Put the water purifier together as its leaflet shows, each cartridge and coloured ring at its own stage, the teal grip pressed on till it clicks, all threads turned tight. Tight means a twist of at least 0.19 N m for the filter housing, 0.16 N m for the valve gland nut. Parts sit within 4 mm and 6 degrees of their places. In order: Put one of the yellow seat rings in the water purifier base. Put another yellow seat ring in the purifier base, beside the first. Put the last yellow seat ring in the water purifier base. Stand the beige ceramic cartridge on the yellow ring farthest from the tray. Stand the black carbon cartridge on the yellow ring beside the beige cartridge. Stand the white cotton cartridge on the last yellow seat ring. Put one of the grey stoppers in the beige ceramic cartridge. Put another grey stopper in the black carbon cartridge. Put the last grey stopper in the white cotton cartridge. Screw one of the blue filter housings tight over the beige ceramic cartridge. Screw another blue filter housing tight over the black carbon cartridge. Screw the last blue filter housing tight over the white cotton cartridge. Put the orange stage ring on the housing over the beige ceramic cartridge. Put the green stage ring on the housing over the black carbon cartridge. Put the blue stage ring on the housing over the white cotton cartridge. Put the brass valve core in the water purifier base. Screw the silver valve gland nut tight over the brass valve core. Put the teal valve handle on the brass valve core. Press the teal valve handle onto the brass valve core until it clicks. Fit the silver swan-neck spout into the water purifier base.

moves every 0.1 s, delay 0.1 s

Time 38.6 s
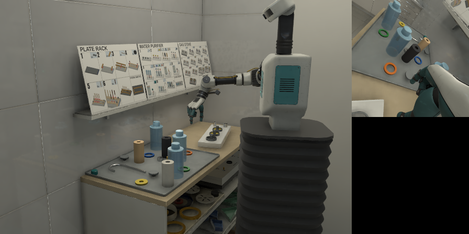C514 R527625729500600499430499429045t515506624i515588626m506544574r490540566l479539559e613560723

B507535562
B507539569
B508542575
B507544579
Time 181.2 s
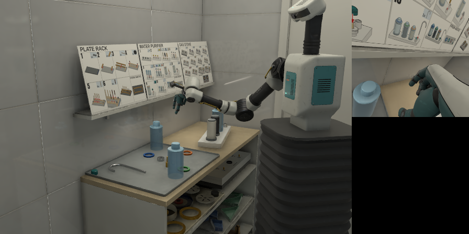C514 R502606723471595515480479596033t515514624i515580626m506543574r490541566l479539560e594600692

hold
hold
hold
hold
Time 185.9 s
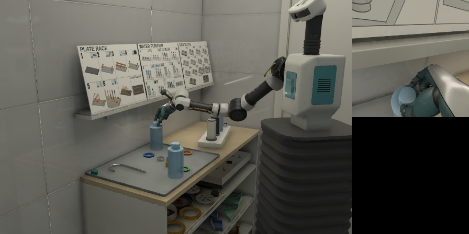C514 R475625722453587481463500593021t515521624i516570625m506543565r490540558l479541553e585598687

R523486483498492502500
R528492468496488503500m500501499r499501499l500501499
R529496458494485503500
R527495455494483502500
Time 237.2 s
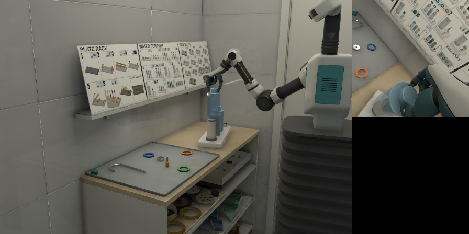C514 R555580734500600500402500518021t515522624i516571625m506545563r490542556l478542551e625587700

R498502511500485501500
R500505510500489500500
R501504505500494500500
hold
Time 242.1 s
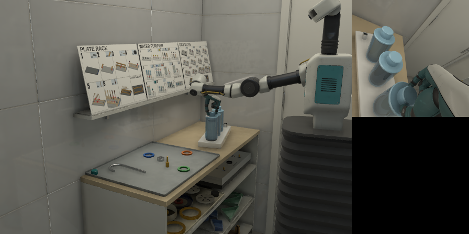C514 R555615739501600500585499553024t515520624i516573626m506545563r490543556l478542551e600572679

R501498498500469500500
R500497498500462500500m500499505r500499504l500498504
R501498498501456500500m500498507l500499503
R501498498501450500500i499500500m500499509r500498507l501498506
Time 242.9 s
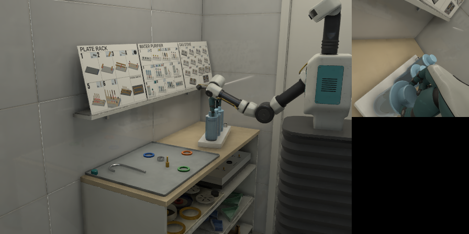C514 R555615738501600501479500598027t515518624i515576626m506543572r490540563l479539558e623603676

R501498499500439500500
R501498498499439500500
R501498498499439500500
R500497498498439500500
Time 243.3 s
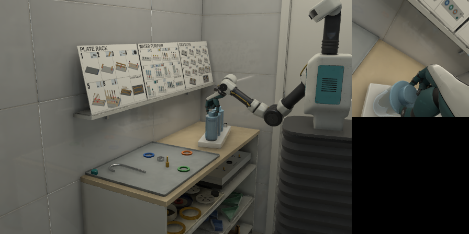C514 R555615738501600502414500550027t515518624i515576626m506543572r490540564l479539558e636604691

R500497499498440500500
R501497499498442500500
R501497499498444501500t500502500i500497500m500500502r500500502l500500502
R501497499498449501500t500505500i500494500
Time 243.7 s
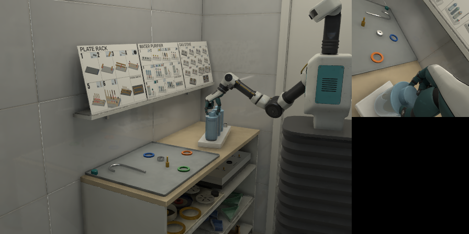C514 R555615738501600502404501472027t515518624i515575626m506543572r490540564l479539558e635592703

R501497500499456500500l500500501
R501497498500470500500t500504500i500499500
R501497498500486500500t500504499i501494498
Rt500510498i502487497m500500497r500500497l500500497
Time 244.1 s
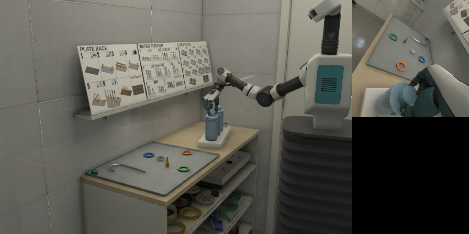C514 R555615739500600501431500427022t516521624i515573626m506543574r490540566l478539560e625582704

Rt500515497i502483496l501500497
Rt499509498i501489498m500500497
Rt499505499i501493499m500500497r500500497l501501498
Rm500500497l501500498
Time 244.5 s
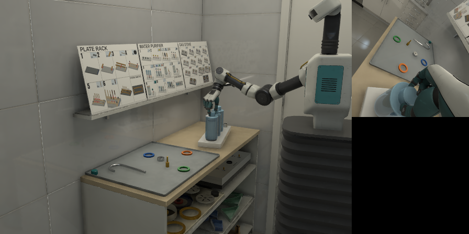C514 R555615739500600500432500427021t516522624i515572625m506543571r490540563l479540557e625581704

R501496498m500500497r500500497l500500498
Rm500500497r500500497l500500498
Rt500507499i501491499m500500497l500500498
hold
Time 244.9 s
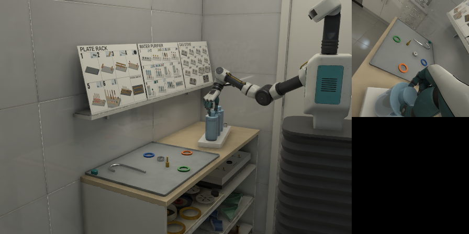C514 R555615739500600500432500427021t516522624i515572625m506543567r490540559l479540554e625582704

Rm500501498r500501498l500501498
hold
R501497499500504500500
R501497498500517500500m500501499r499501499l500501499
R501497498501533500500
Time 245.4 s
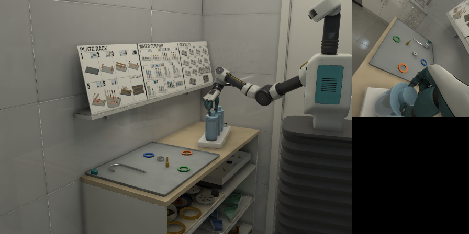C514 R555615739500600500429500430022t516521624i516571626m506544565r491541557l479541552e627584704

R501498498501547500500
R501498499500554500500
R501498498500558501500t501509499i500490498m500500499r500501500
R501498498500560501500t502510498i501488497
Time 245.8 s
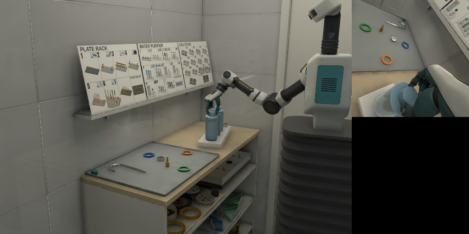C514 R555615738501600500401501486022t515522624i516572626m506545564r490542557l478542551e638598700

R501498498501561500500t502510498i501487497r500501499
R501498499501561500500
R501498499501560499500t502511497i501484496
R502498499500561499500t502513497i501482496
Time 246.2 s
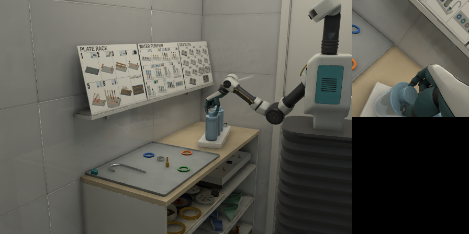C514 R555615738499600500422499563021t516523624i516573626m506545563r490543556l478542551e632605684

R502498498500561499500t501514497
R502498498501561499500t501515496i502481495
R502498497501561498500
R502498497500560498500t500514497i502482496
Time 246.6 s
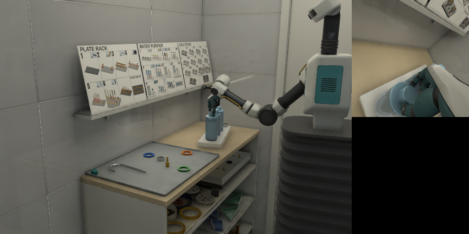C514 R555615739499600500494500600021t517523624i515572626m506545563r490543556l478542551e617599674

R502497497500556499500t499515497
R502497497500551499500
R502498497500545499500
R502498496499538499500
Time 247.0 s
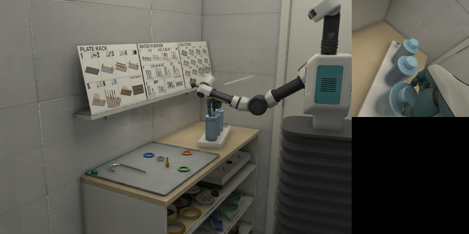C514 R555615739499600501563500577021t516522624i515571626m506545563r490543556l478542551e604582676

R502497496499531499500t500510498i502488498
R503497496499520499500t500503499i500496499
R502497496499507499500t500499500i500501500
R502498496499491499500t500497500i499503500
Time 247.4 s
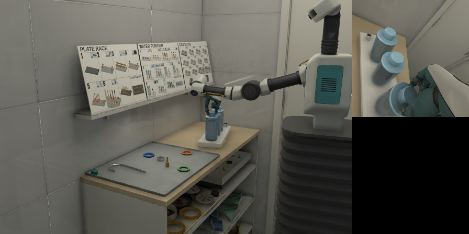C514 R555615739500600501587500549022t516521624i515572626m506545563r490543556l478542551e599569679

R501498496499479499500t500497500i500504500
R502499496500470499500t500497500
R501498498500462500500
R501499498500456500500m500499503r500499502l500499501
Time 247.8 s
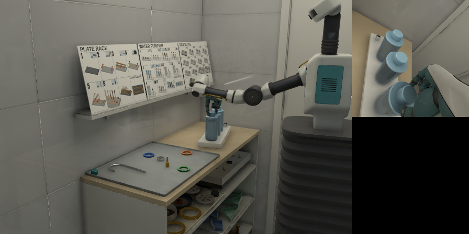C514 R555615738500600500568500573027t516518624i515576626m506545563r490543556l478542551e605585676

R501498499500450500500t499500500m500500506r500499504l501497503
R502498499500445500500m500500506l501498505
R502498499501441500500m500499505
R501498498501440500500i500499500m500499504r500500502l500500503
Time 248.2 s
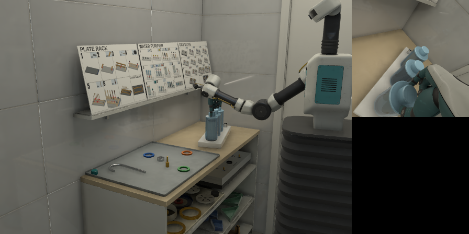C514 R555615738500600500504500600028t515518624i515576626m506545569r490542560l479539555e618600675

R501498498501439500500m500499504r500500502l500500503
R500498499500440500500l500500502
R500498499499439500500r500500502l500500502
R500498498499439500500r500500502
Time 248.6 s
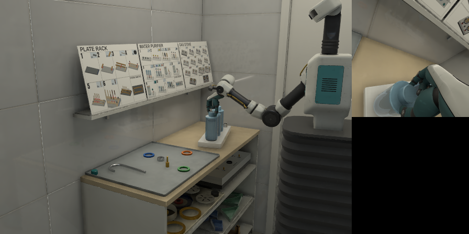C514 R555615738501600501429500571027t515518624i515576626m506543573r490542562l478539558e633605686

R501498498499439500500
R501498498499439500500
R501497499499441500500r500499501
R500497499499443500500
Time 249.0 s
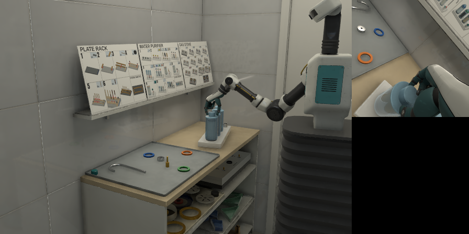C514 R555615738501600502400501495027t515518624i515576626m506543573r490542564l478539559e638597700

R500497499498448500500t500505500i500494500m500500501r500499502l501500501
R500497499498453500500
R501497499499467500500
R501497498500483500500i501495499
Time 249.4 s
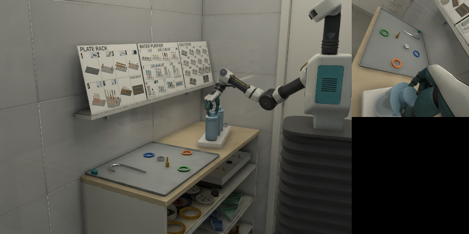C514 R555615738501600500426501433023t516521625i515572626m506543574r490540566l479539560e626583704

R502497498t499510498i501489497m500500498r500500498l500500498
Rt500512498i502487497m500500497r500500497
R502497499500500500500t499510498i501490498m500500497l501500497
Rt500507498i501492498m500500497r500500497l501501497
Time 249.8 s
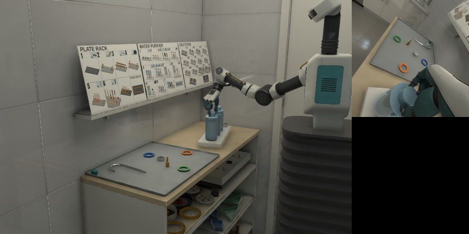C514 R555615738501600500432501427021t516521624i515571625m507543572r490540564l479539558e625582704

Rt500506499i501493499m500500497r500500497
R501497498500503500500m500500497l500500498
R501497498501515500500m500500497r500500497l500500498
R501498498501530500500
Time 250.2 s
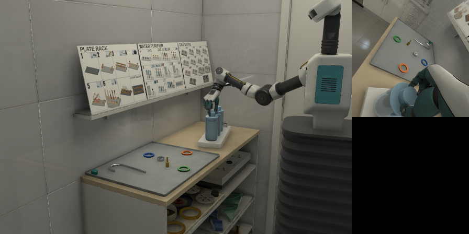C514 R555615738501600500430501429021t515521624i515571626m507543568r490540561l479540555e627584704

R501498498501544501500m500500497r500501497l500501498
R501498499500553501500l500501498
R501498498500558501500t502508499i501490498m500501497
R500498498500560500500t502509498i501488497r500501499
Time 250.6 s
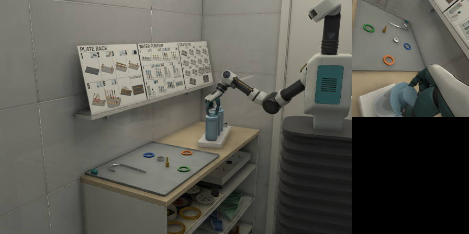C514 R555615738500600500402501482021t514522624i515572626m507543565r490541558l479541552e638597700

R501498498500561500500t502511498i501486497l500501499
R501498499501561500500t502512497i501484496m500501499r499501499
R502498499501561500500t503514497i502482496r499501499
R502498498501561499500i502481495
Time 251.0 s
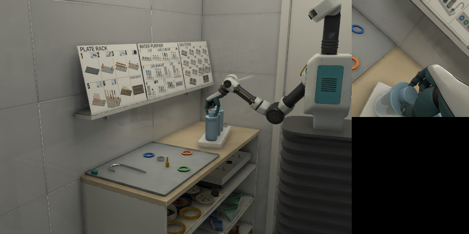C514 R555615738500600500420500560021t515523624i515572626m507545563r490542557l478542551e633605685

R502498498501561499500t501514497r500501499
R502498498501560499500i501482496
R502498498500561499500
R502498497500561498500
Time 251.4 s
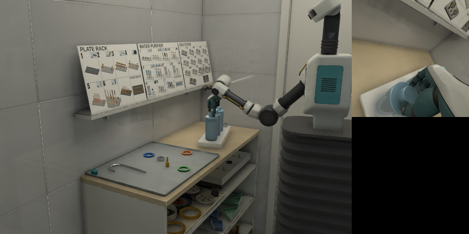C514 R555615739499600500490500599021t517523624i515572626m507545563r490543556l478542551e618600674

R502498497500558498500
R502498497500552499500t499513497i502484496
R502498497500546499500t498511497i502485496
R502498497499539499500i502486497
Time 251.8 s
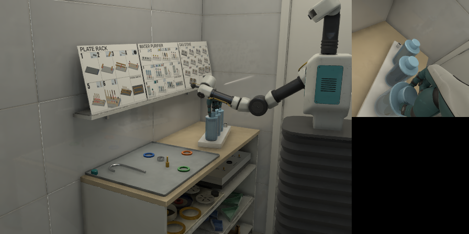C514 R555616739499600501561500579021t517523624i515571626m507545563r490543556l478542551e605583676

R502498496499532499500t499511498i502487497
R502498496499522499500t500505499i500494499
Rt501500500i499501500
R502498496499496499500t501498500i499503500
